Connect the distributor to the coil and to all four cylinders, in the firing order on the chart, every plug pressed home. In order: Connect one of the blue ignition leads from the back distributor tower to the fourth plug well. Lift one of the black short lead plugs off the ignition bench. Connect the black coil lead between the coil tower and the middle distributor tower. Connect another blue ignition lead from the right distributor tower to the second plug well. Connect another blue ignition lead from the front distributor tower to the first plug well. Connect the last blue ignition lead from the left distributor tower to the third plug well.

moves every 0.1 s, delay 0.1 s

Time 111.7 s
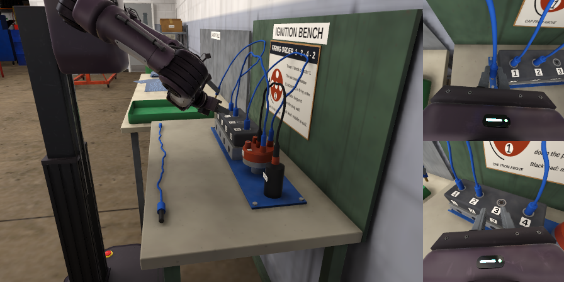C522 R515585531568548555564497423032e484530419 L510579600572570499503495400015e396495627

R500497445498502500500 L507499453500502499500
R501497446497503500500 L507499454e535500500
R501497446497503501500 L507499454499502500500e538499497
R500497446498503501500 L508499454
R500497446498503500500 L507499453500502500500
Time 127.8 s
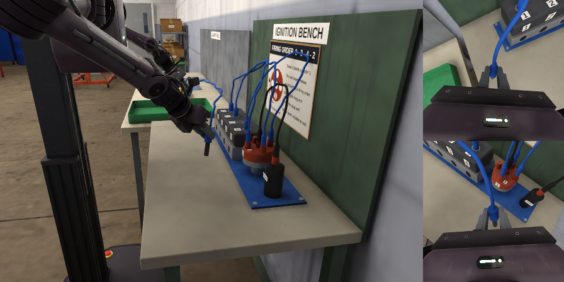C522 R500583457554573543575482437022e434496367 L474584615562578499473520406016e364494616

R521490524515508493500 L525489505491488488500
R520490524514508494500e533514513 L523490505491489489500
R519490525514508494500e531521515 L522491503492490489500
R515492531512507495500e534525519 L520493498493491491500e517498509
R512493536509505496500 L517495491495493493500e520495510
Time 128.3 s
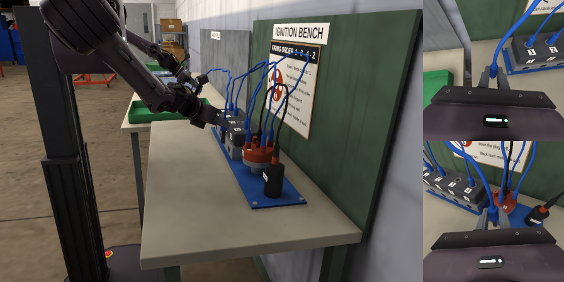C522 R514577472570550551561495421022e452502372 L489578618579562502499504400016e369497618

R509497542505503497500 L514497483497496496500e522495510
R506499548503502498500 L512498477499498498500e521496509
R503500551 L511500474500499499500e523497509
R501500553 L510500472e524497509
R501500553 L509500471
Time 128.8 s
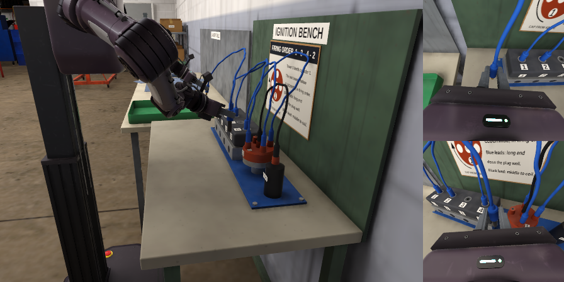C522 R519576497575542551556500417022e473516390 L497577609582556505507499400016e380494623

R502500552 L509500471
R503500550 L511500474500500500500
R507501547 L512501477499500502500
R513501541 L514501482499501505500
R518502534 L515500488499501508500
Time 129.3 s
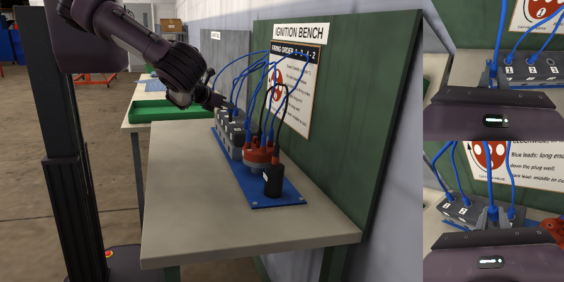C522 R522577526575542551556500417022e484526414 L504578595582557505507498400016e392495626

R521502524 L515499494499500509500
R520502516 L512499499499500508500
R514501509 L508499500499500506500
R506500504 L504498500
R502499500 L500498499500500501500
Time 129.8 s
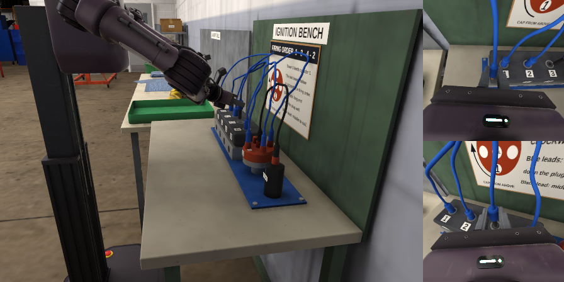C522 R532579539575542551556500417022e486530425 L511579593573569503507497400016e402495627

hold
hold
R499499499
hold
hold
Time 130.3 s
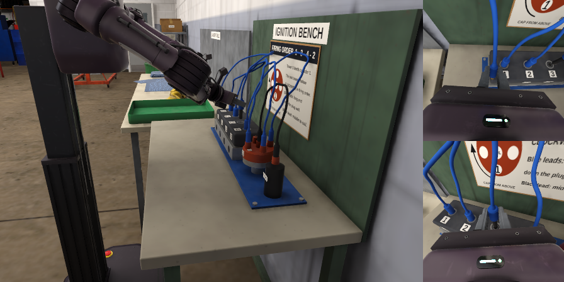C522 R533579540575542551556500417022e486530425 L511579593572569503507497400016e402495627

R499498498
L499499498
hold
hold
hold
R499502499500500499500
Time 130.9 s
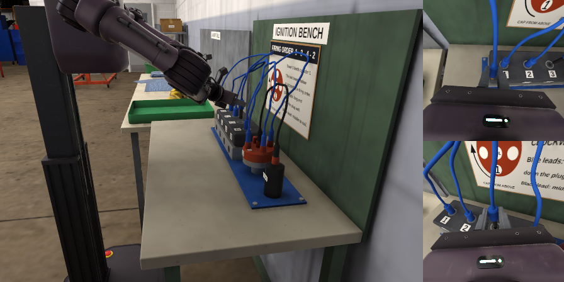C522 R533578540575542551556500417022e486530425 L512579592572569503507497400016e402495627

R499504499501500498500
R498505499
R498505499
R499505499
R499504499
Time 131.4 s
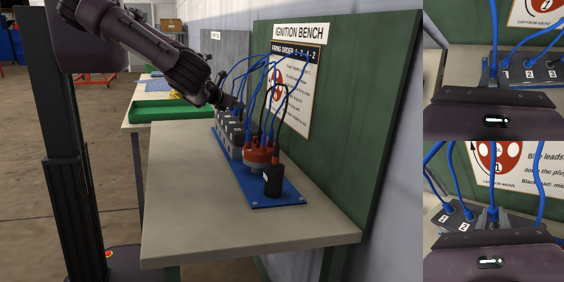C522 R533581540576540551556500417022e486531426 L512579592572569503507497400016e402495627

R499505499
R499507498
R499511498
R499515499
R499517499
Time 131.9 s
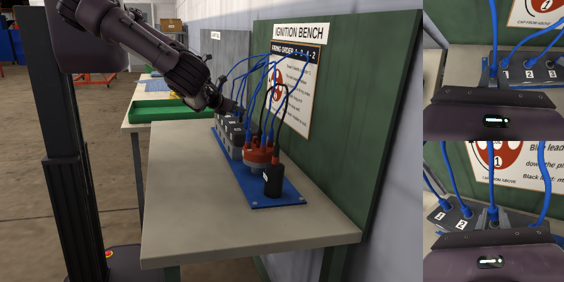C522 R533586540576540551556500417022e485532428 L512579592572569503507497400016e402495627

R499519499
R499520499
R499523499
R499521499
R499517499
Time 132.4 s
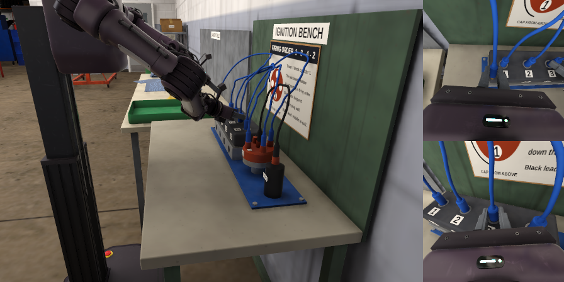C522 R533593540576539551556500417022e484535431 L511579592572569503507497400016e403495627

hold
R499513498
R499508498
R499503498
R499500499
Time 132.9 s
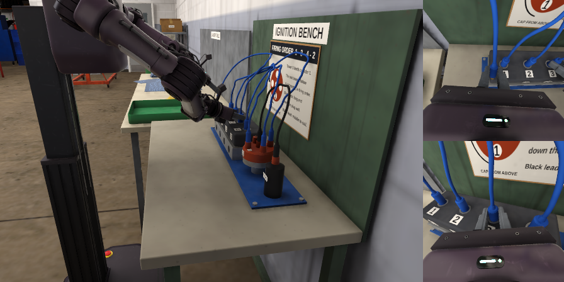C522 R533593540576539552556500417022e484535431 L511579592572569503507497400016e403496627

R498498499
R498497498
hold
hold
hold
hold
